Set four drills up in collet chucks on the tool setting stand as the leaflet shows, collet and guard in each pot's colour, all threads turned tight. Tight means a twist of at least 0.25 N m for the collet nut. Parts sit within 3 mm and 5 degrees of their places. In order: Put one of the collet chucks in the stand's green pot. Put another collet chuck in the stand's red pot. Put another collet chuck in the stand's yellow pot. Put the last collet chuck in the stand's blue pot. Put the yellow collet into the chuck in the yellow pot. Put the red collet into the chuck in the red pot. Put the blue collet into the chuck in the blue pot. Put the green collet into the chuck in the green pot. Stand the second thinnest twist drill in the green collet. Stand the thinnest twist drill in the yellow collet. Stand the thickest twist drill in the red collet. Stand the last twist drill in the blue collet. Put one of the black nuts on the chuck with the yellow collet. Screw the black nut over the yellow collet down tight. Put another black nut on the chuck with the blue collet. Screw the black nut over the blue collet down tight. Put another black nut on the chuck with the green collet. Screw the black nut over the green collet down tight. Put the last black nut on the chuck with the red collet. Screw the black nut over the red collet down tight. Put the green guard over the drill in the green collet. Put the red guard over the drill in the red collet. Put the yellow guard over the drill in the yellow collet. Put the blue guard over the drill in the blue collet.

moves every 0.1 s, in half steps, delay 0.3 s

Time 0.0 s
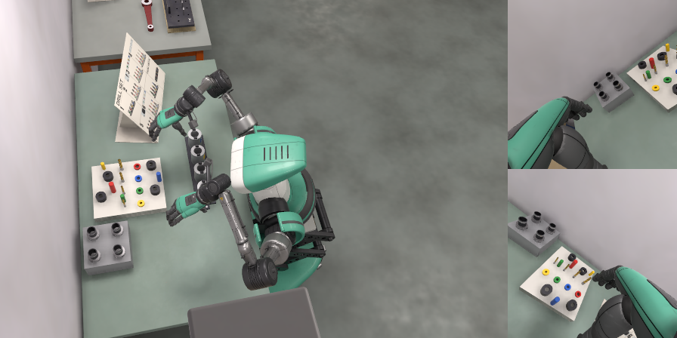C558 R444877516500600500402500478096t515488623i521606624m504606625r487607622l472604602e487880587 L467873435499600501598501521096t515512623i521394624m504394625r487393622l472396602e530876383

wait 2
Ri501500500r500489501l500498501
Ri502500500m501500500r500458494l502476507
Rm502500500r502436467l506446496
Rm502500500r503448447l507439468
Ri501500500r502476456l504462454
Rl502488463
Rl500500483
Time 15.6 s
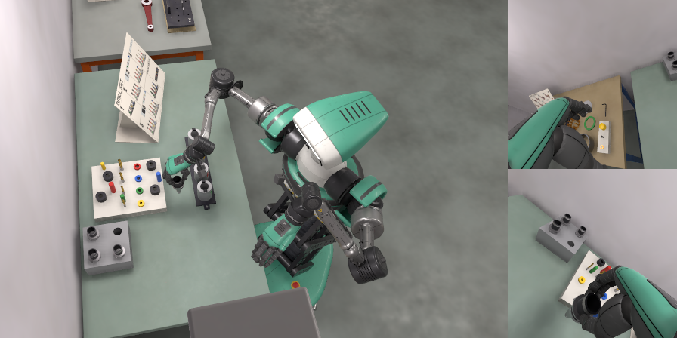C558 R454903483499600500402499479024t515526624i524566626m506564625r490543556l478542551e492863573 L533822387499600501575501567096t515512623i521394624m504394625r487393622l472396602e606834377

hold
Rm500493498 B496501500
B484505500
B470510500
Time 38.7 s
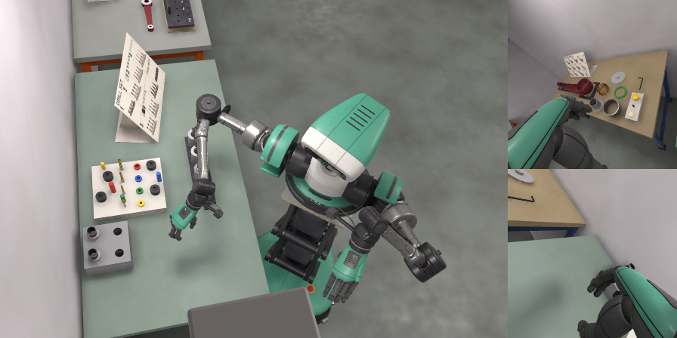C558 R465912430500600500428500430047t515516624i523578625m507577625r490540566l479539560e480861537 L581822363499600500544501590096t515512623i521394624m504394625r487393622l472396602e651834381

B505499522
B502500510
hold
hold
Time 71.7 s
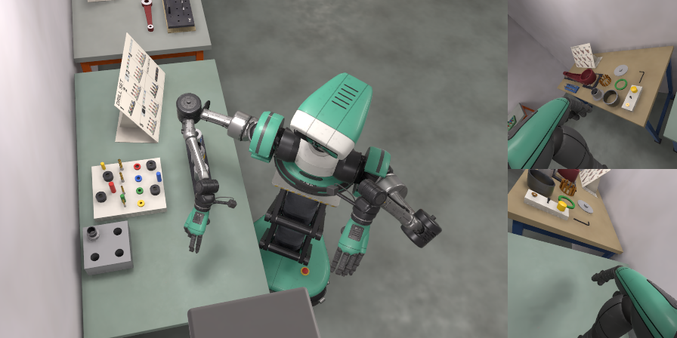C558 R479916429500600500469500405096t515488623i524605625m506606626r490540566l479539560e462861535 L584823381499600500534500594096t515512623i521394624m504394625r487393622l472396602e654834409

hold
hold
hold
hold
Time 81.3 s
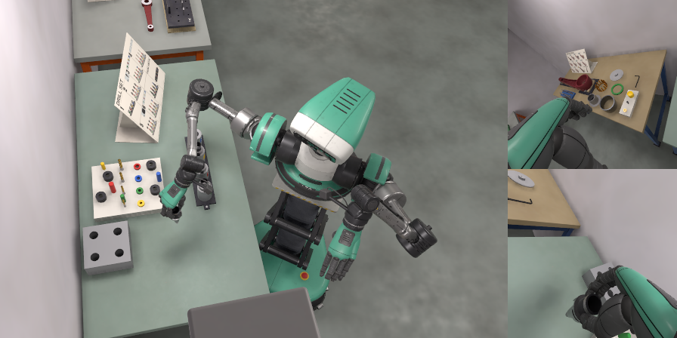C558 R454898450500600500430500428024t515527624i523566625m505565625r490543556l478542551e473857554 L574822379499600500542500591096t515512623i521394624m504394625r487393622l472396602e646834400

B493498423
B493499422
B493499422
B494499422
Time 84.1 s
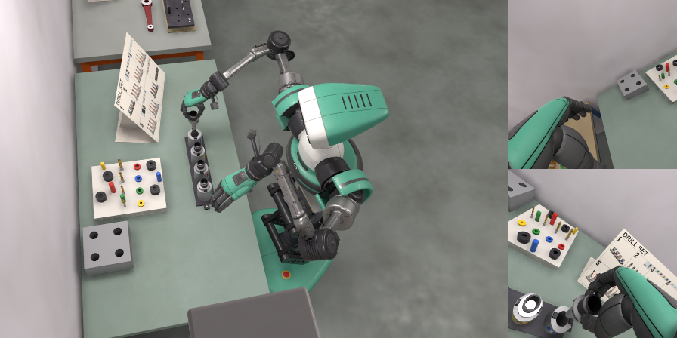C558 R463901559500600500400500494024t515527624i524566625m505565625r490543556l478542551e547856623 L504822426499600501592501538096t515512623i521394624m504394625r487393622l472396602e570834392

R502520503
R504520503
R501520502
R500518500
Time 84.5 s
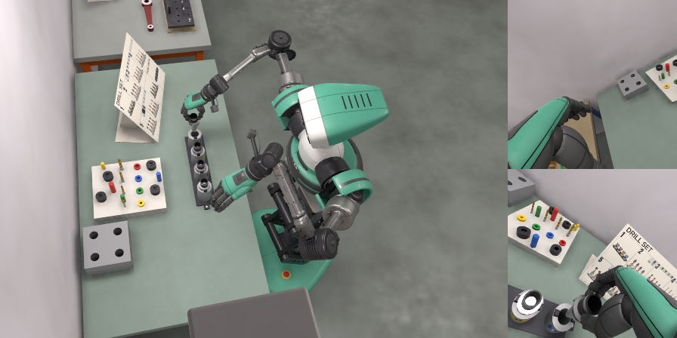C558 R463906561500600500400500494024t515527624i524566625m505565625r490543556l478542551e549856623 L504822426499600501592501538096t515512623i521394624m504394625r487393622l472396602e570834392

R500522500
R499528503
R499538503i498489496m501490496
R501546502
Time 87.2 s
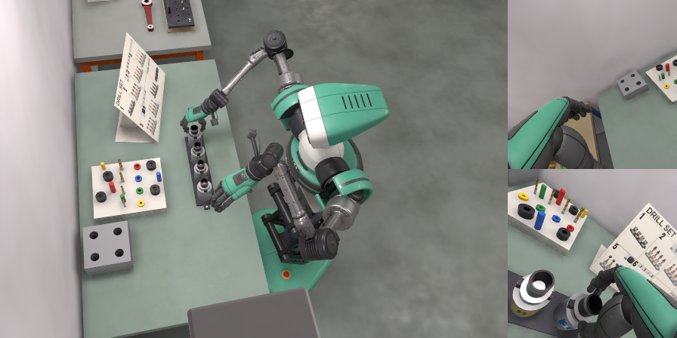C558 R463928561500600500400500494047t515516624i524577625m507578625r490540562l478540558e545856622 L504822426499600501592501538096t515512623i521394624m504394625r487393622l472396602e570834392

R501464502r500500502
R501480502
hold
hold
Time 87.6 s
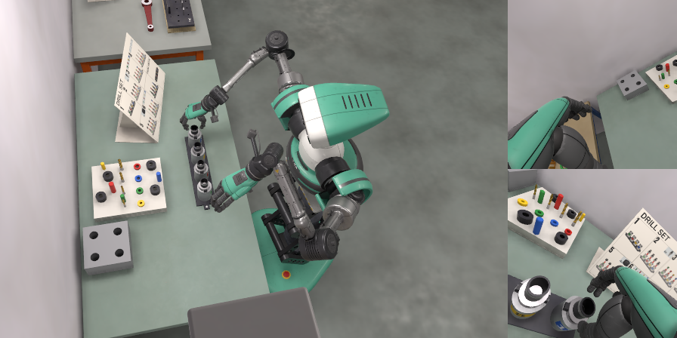C558 R463922561500600500400500494047t515516624i524577625m507578625r490540565l478540559e547856623 L504822426499600501592501538096t515512623i521394624m504394625r487393622l472396602e570834392

hold
Rt500497500i499504501m499495498
Rt500489501i497514502m498480487
Rt500479500i495522500m498472471
Rt500476499i494523498m500473458
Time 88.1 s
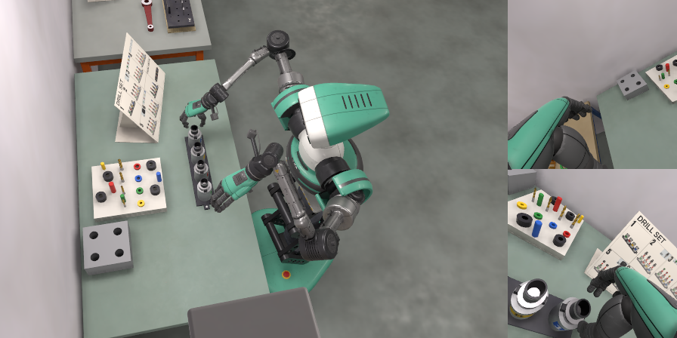C558 R463919562500600500400500494047t515516624i524577625m507577625r490540566l478540559e548856623 L504822426499600501592501538096t515512623i521394624m504394625r487393622l472396602e570834392

R500498500t500482498i494515497m500486464
Ri498507498m501495482
Ri498502499m501498493
Rm501500497
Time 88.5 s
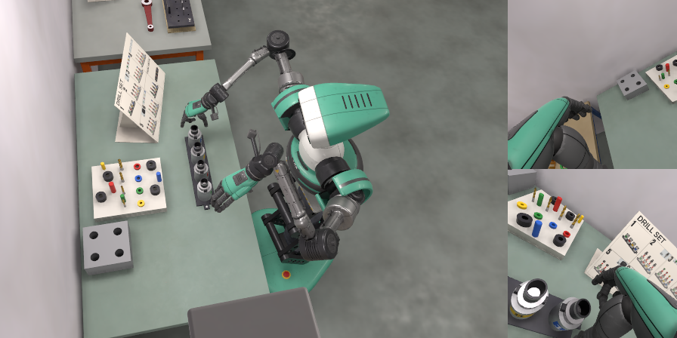C558 R463919561500600500400500494066t515493624i518602625m505546589r490540566l478540559e548856623 L504822426499600501592501538096t515512623i521394624m504394625r487393622l472396602e570834392

Ri499502499
hold
Rm500500499
hold
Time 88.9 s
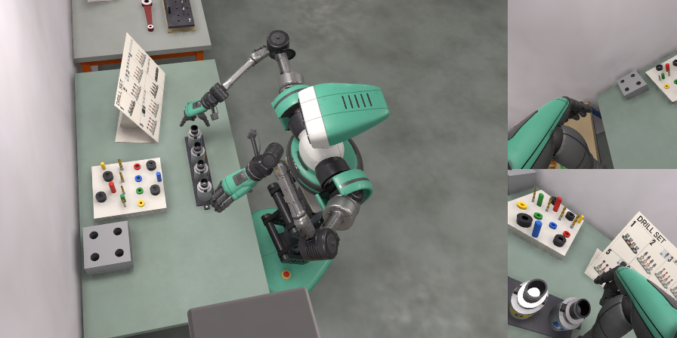C558 R463919561500600500400500494071t515488623i515603625m506544575r490540566l478540559e548856623 L504822426499600501592501538096t515512623i521394624m504394625r487393622l472396602e570834392

R498498497t500508502i499497501
R490490483500496500500t500513502i499492501
R480482465500494500500t500515500i500489500
R466484443500492500500t500512496i500491498
R452492424500488500500t500509491i500491492
R445498411500486500500t501512483i501489484
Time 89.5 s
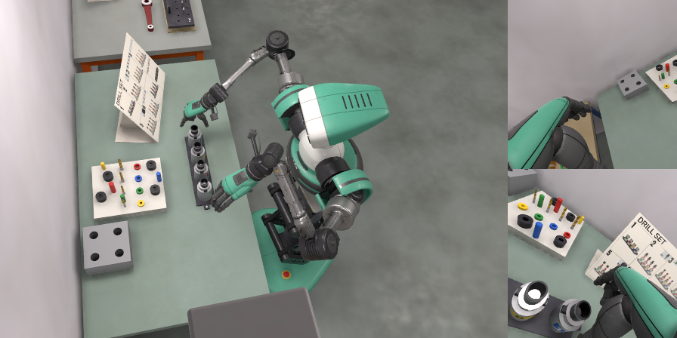C558 R462918560500600500400500493062t515494624i515599626m506544574r490540566l478540559e546856622 L504822426499600501592501538096t515512623i521394624m504394625r487393622l472396602e570834392

R446502409500488500500i501489484
R447504410501488502500t501511491i501491490
R447504410499486503500t500504497i500497497
R447504410499486503500t500504499i500496499
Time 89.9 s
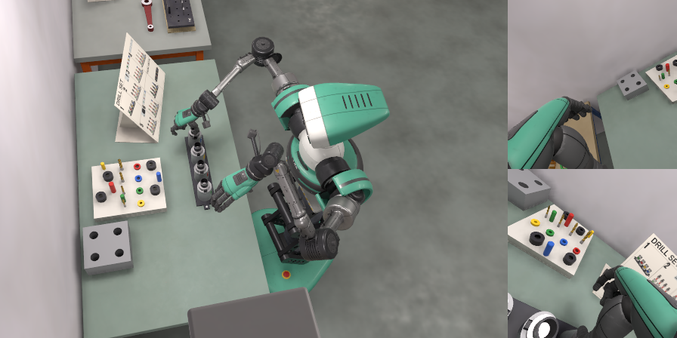C558 R453916545501600500401501485038t516510616i515583618m506544574r490540566l478540559e529863617 L504822426499600501592501538096t515512623i521394624m504394625r487393622l472396602e570834392

R446506413499488503500t500500499
R445508411498488501500t500504499i501494498m500500498r500500498l501500499e438516427
R445508411500486500500t500501500i500499500m499500500r500501500l501499500e445514423
R445506411501486502500t500503499i500496499m500500499r500500499e451516417
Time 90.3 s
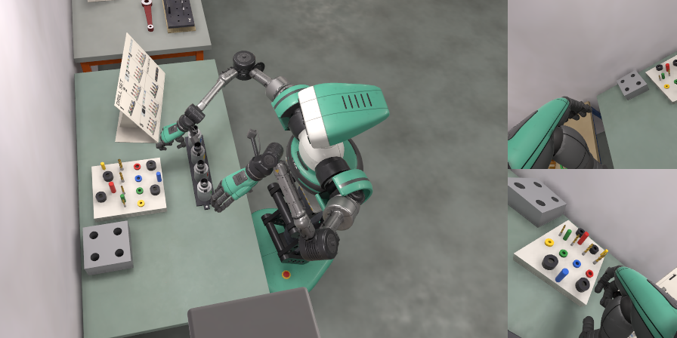C558 R441917525500600500403500475025t516519607i516575608m506544574r490540566l478540559e512871603 L504822426499600501592501538096t515512623i521394624m504394625r487393622l472396602e570834392

R448510412499488503500t500499500i499502501m500500501r500500501e456512414
R446512413499488503500
R447510415499486503500t500499501
R450512420499488503500i500501500
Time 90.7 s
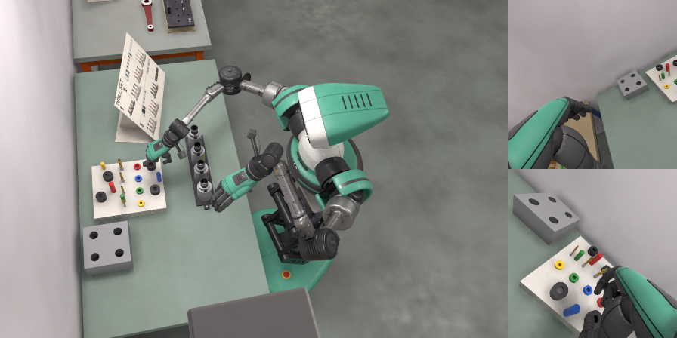C558 R430919505501600500406501465021t516522606i517571607m506544573r490540565l479539559e499875585 L504822426499600501592501538096t515512623i521394624m504394625r487393622l472396602e570833392

R457516432499490503500
R468516451499492503500
R478516469499494503500
R488510486
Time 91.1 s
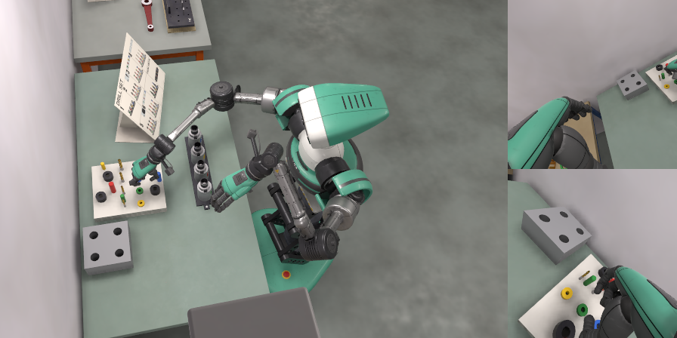C558 R419922486501600500410501457022t516521606i517573608m506544574r490540566l479539559e492877565 L504822426499600501592501538096t515512623i521394624m504394625r487393622l472396602e570834392

hold
hold
hold
R497512504
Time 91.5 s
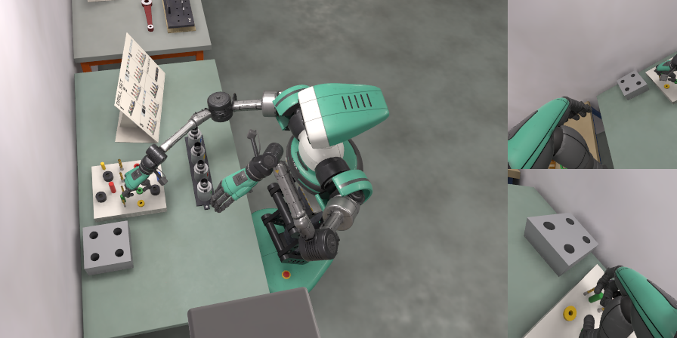C558 R414925478501600500412501452022t516521607i517573607m506544574r490540566l479539559e491877554 L504822426499600501592501538096t515512623i521394624m504394625r487393622l472396602e570834392

R496528505
R497546504
R499558503
R500566500
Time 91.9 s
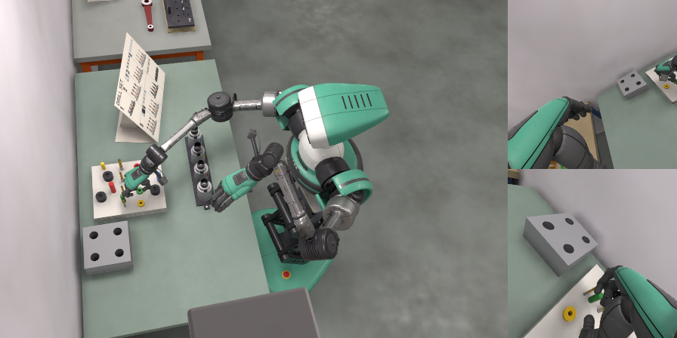C558 R413926478500600500412500453022t516521607i517573607m506544574r490540566l479539559e491878554 L504822426499600501592501538096t515512623i521394624m504394625r487393622l472396602e570834392

R500566500
R502554499
R501540502
R501530502
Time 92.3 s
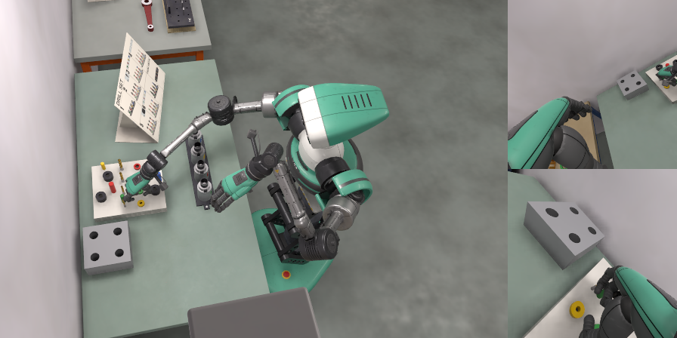C558 R413938479500600500412500453022t516521607i517573607m506544574r490540566l479539559e492882553 L504822426499600501592501538096t515512623i521394624m504394625r487393622l472396602e570834392

R500520500
R500510500
R500504500
hold
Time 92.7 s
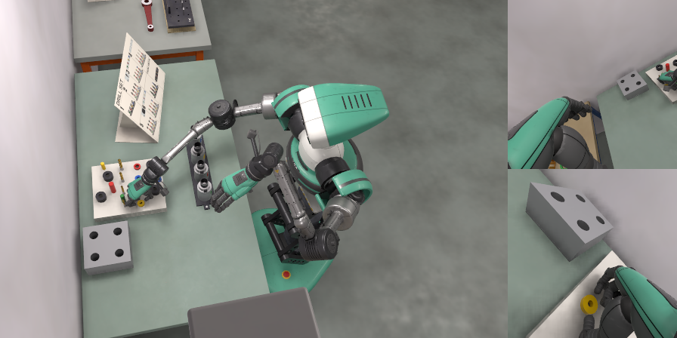C558 R413948479500600500412500453022t516521607i517573607m506544574r490540566l479539559e493886551 L504822426499600501592501538096t515512623i521394624m504394625r487393622l472396602e570834392

Rt501503500i500498501
Rt501505500i500496501
Ri501495501
Ri500495500
Rt500497500i501495500
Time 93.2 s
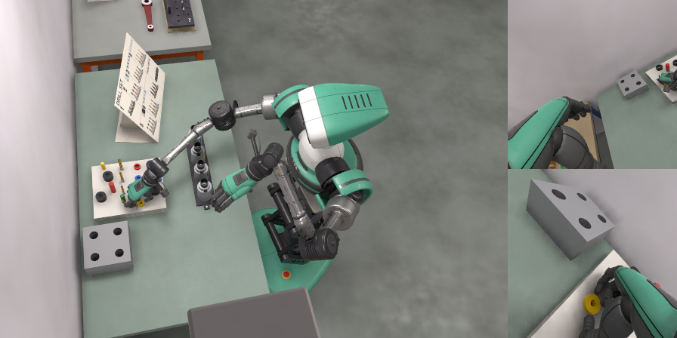C558 R413949479500600500412500453022t516522607i517572607m506544574r490540566l479539559e493887550 L504822426499600501592501538096t515512623i521394624m504394625r487393622l472396602e570834392

Ri500495500
Rt500500499i500499500
Rt500504499i500498499m500500498r500500498l500501499
Rt500507498i501496498m500500497r500500497l500500497
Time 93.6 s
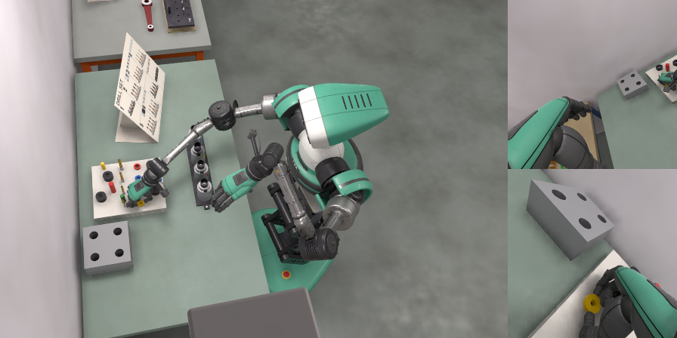C558 R413949479500600500412500453016t517525607i517567607m506544574r490540566l479539559e493887551 L504822426499600501592501538096t515512623i521394624m504394625r487393622l472396602e570834392

Rt500506498i501495498m500500497l501500497
Rt500507498i501493498m500500497r500500497l501500497
Rm500500497r500500497
Rm500500497l500500498
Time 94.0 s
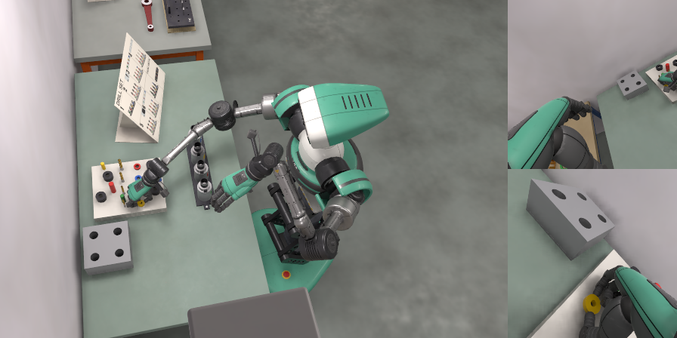C558 R413950479500600500412500453014t517526606i518565607m506544572r490540564l479539557e493887550 L504822426499600501592501538096t515512623i521394624m504394625r487393622l472396602e570834392

Rt501506498m500500497r500500497l500500498
Rm500500497l500500498
R500498500
R500484500m500500497r500501498l500501498
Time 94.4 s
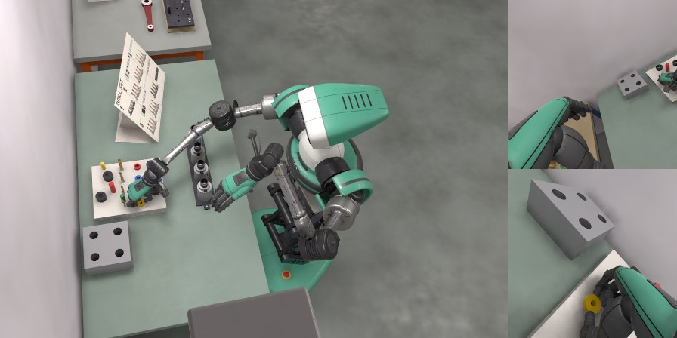C558 R413949479500600500412500453014t517526607i517566607m506544568r490540561l479539555e493887551 L504822426499600501592501538096t515512623i521394624m504394625r487393622l472396602e570834392

R500468500
R500456500
R504452503500504500500m500501498r499501499l500501499
R516446516500512500500
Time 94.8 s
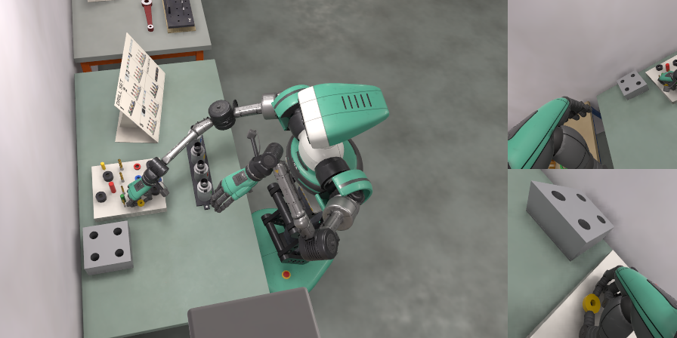C558 R413947479500600500412500453014t518527607i517566608m506544565r490540558l479540552e493886551 L504822426499600501592501538096t515512623i521394624m504394625r487393622l472396602e570834392

R529442532500520500500
R544444549500528500500r500501499l500501499
R556452563500530500500
R563458570500532500500
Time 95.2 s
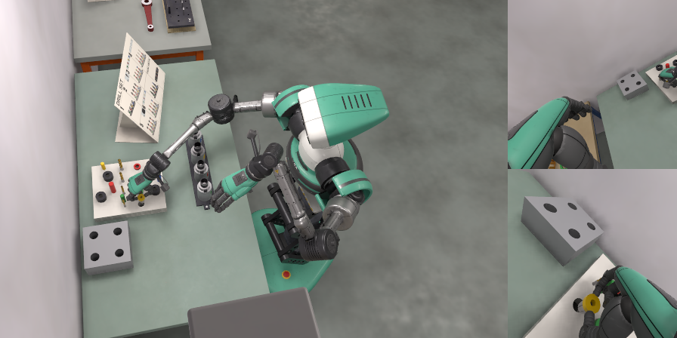C558 R415937481500600500409500458014t518527607i517566608m506545562r490541557l478541551e492882556 L504822426499600501592501538096t515512623i521394624m504394625r487393622l472396602e570834392

R566464573499532498500
R568470572501532497500
R568474572501532497500
R567474575501532497500
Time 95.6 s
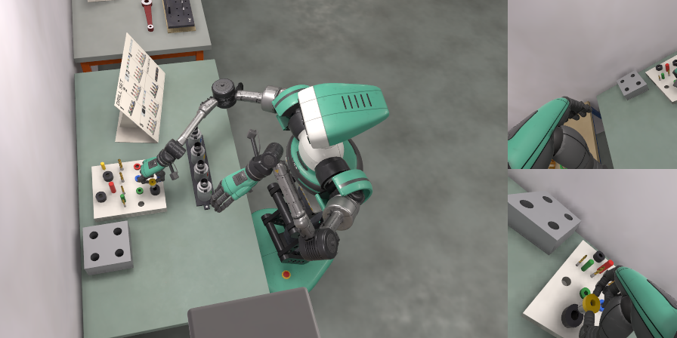C558 R427927495499600499402498480014t518527607i517566608m506545562r490542556l478542551e494879573 L504822426499600501592501538096t515512623i521394624m504394625r487393622l472396602e570834392

R568476576501532497500
R569476574501532497500
R569478574501532497500
R569480574503530496500
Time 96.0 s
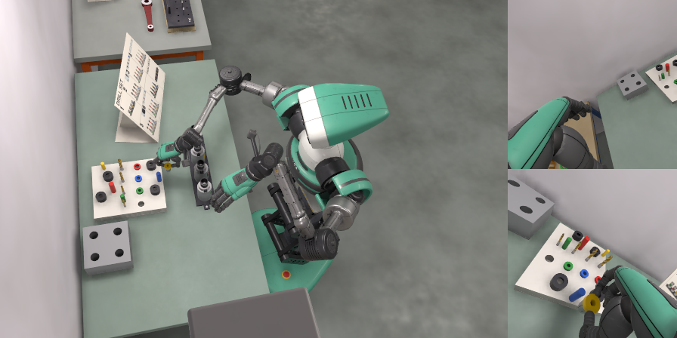C558 R442921511499600499400499504014t518527607i517566608m506545562r490542556l478542550e501876588 L504822426499600501592500538096t515512623i521394624m504394625r487393622l472396602e570834392

R567482575503530498500
R562484569502530499500
R555490561501526497500
R542498545501520497500
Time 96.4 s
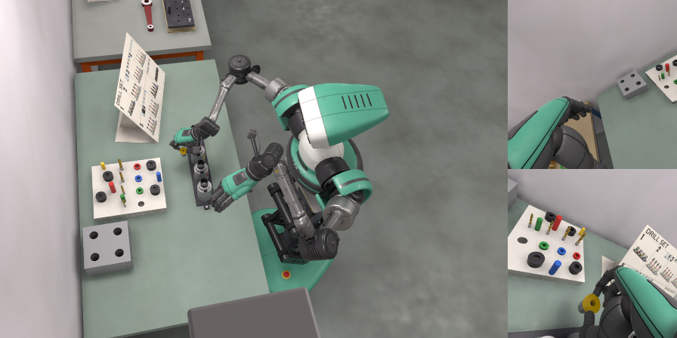C558 R457917527499600500404499527014t518527607i517566608m506545562r490542556l478542550e509872601 L504822426499600501592501538096t515512623i521394624m504394625r487393622l472396602e570834392

R528506530501514497500
R513506515
hold
hold
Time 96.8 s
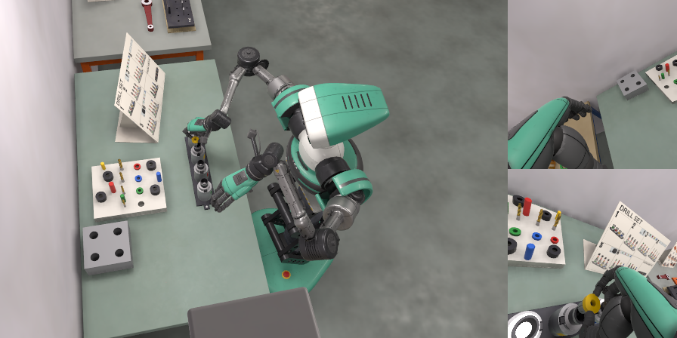C558 R467915539499600500410499543014t518527607i517566608m506545562r490542556l478542550e518868609 L504822426499600501592501538096t515512623i521394624m504394625r487393622l472396602e570834392

hold
R503508498
R505518497
R503522498t499505497i502492496r500501500
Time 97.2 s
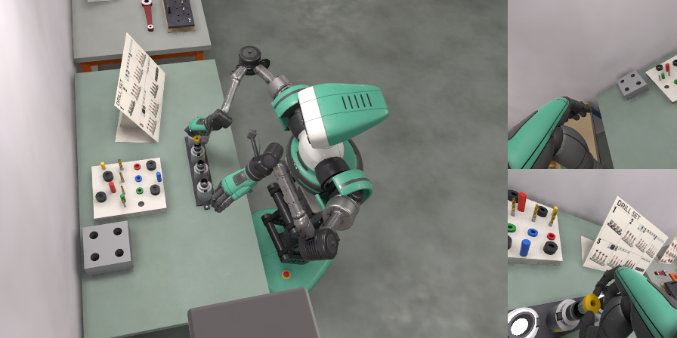C558 R468916540500600500411500545014t518527607i517566608m506545562r490542556l478542550e519868610 L504822426499600501592501538096t515512623i521394624m504394625r487393622l472396602e570834392

R500522500
R500524500
R501526502
R501522502
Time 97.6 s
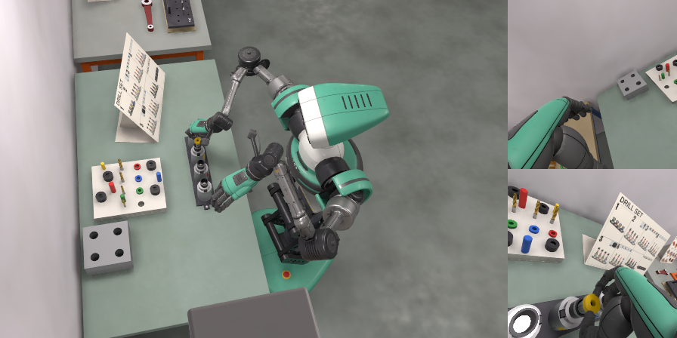C558 R469920540500600500411500545014t517527607i518566608m506545562r490542556l478542550e519869610 L504822426499600501592501538096t515512623i521394624m504394625r487393622l472396602e570834392

R500516500
R500508500
hold
hold
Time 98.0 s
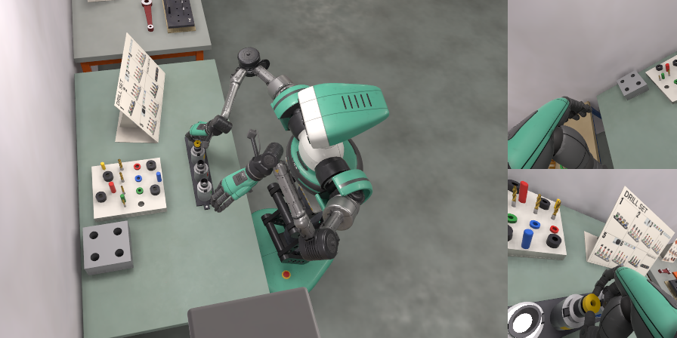C558 R469925540500600500411500545014t517527607i518566608m506545562r490543556l478542550e519870610 L504822426499600501592501538096t515512623i521394624m504394625r487393622l472396602e570834392

R502500499t500504499i500494498
Rt500501499i500498499
Rt500499500i500501500
Rt500498500
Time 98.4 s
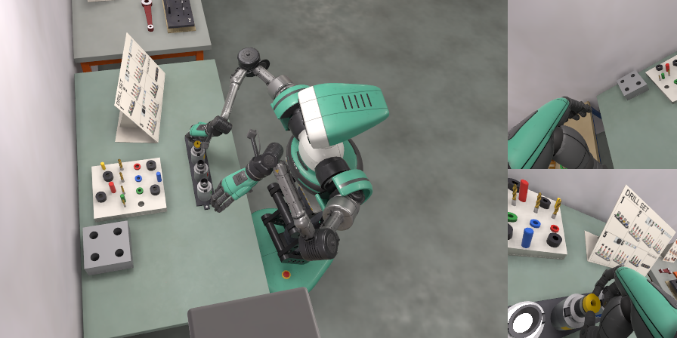C558 R468926540500600500411500545014t517527606i518566608m506545562r490543556l478542550e519870610 L504822426499600501592501538096t515512623i521394624m504394625r487393622l472396602e570834392

Rt500497500i500502500
Rt500497500i500502500
Rt499496500i499505500m500500502r500499501l500499501
Rm500499506r500498504l501497503
Rt500498500m500499509r500499504l500499504
Rm500499507r500499507l501498504
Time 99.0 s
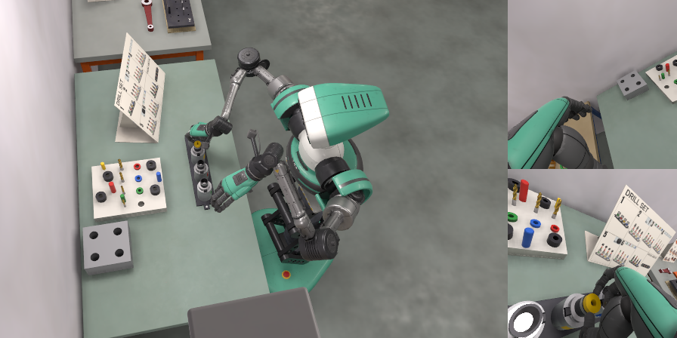C558 R469926540500600500411500545018t517524606i518569608m506545562r490543556l478542550e519870610 L504822426499600501592501538096t515512623i521394624m504394625r487393622l472396602e570834392

R500496500m500500505l501499505
R498482501m500500503r500499505l501499504
R495468498r500500502
R475470493500502500500m500500502r500500502l500500502
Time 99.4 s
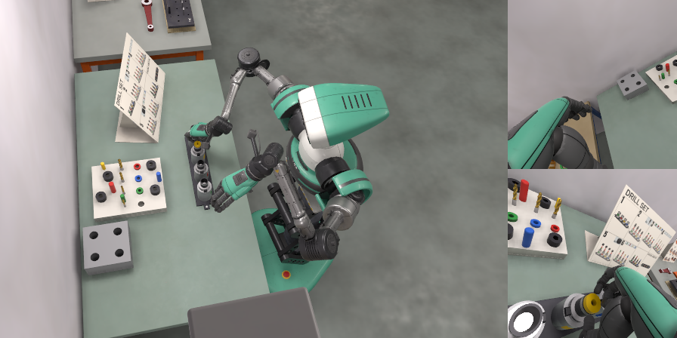C558 R469926540500600500411500545023t516521607i517573608m506543571r490541561l478540554e519870610 L504822426499600501592501538096t515512623i521394624m504394625r487393622l472396602e570834392

R451480486500506500500m500500501
R425492480500508500500
R406504475500506500500
R398510475501506502500
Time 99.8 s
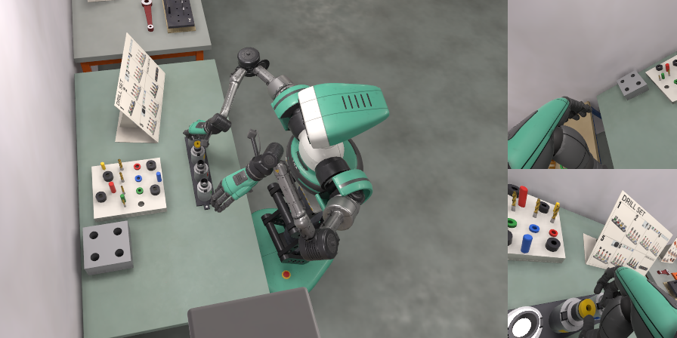C558 R466921539500600500411500545023t517521607i517573608m506543574r490540565l479539558e518870609 L504822426499600501592501538096t515512623i521394624m504394625r487393622l472396602e570834392

R396510474501508502500
R397512473499508503500
R398514475499508503500
R398516475499508503500
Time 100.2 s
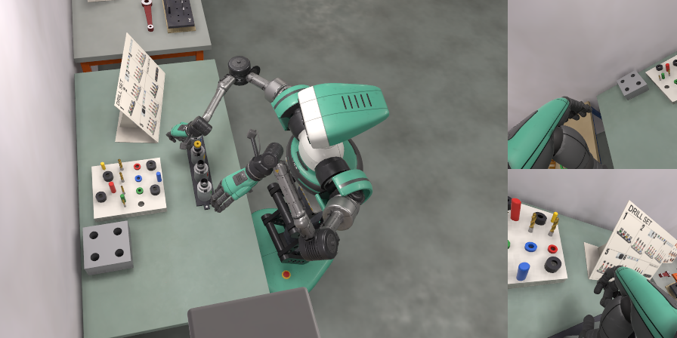C558 R447921534501600500413500550023t517521607i517573608m506543574r490540566l479539559e508874599 L504822426499600501592501538096t515512623i521394624m504394625r487393622l472396602e570834392

R398516475501508502500
R406516475501508502500
R417514478500506504500
R436510483500504504500
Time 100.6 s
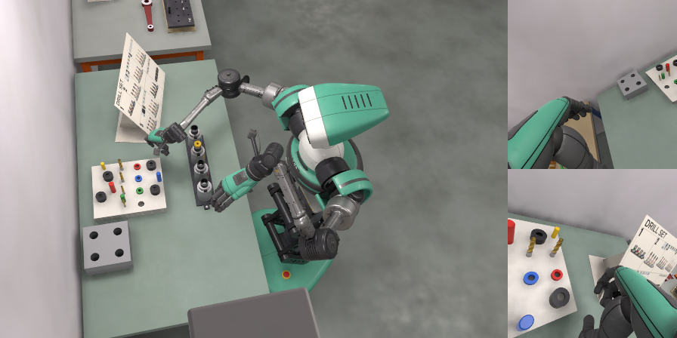C558 R425924528501600500417501555023t517521607i517573608m506543574r490540566l479539559e498878583 L504822426499600501592501538096t515512623i521394624m504394625r487393622l472396602e570834392

R456504491500504504500
R477502497
R493500499
hold
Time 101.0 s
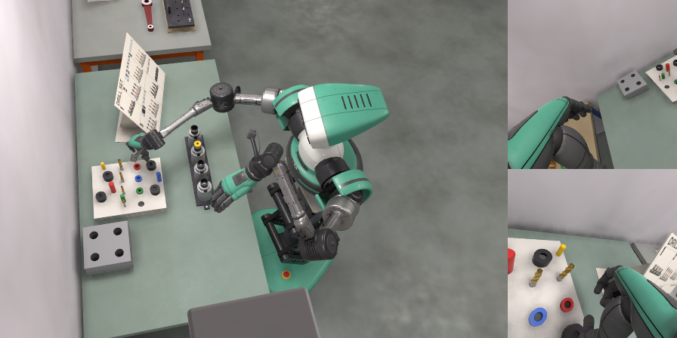C558 R407927523501600500419501559023t517521607i517573608m506543574r490540566l479539559e492878565 L504822426499600501592501538096t515512623i521394624m504394625r487393622l472396602e570834392

R500500500
R500502500
R500514500
R502528499
